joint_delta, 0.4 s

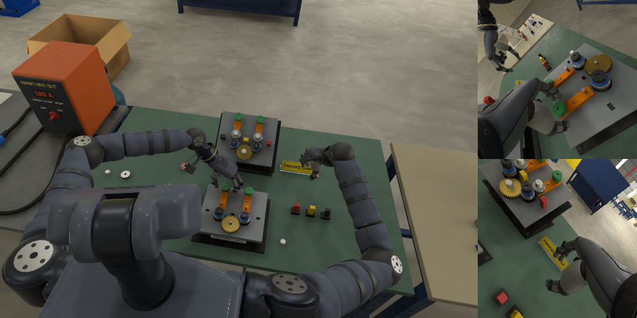R joints 48 50 -35 90 61 -71 3, 620 -323 133, 0 0 -100, 94 34 0, 48, tips 15 15 124, 24 78 126, 6 78 125, -10 40 65, -21 39 59. L joints 85 20 -98 80 114 -51 -47, 527 -37 90, 0 0 -100, 10 100 0, 50, tips 16 -15 125, 23 -79 126, 6 -81 125, -10 -41 61, -22 -40 55. Torso joints 722. Base. Camera -96 -145 938, 67 7 -74, 15 -99 4

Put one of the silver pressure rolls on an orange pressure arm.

R499500500500499501501501t500499500i499500499r500500500l500500500 L520524509523503487520499t499500500i500500500m500502500r500501504l500500505 T502 B500500500
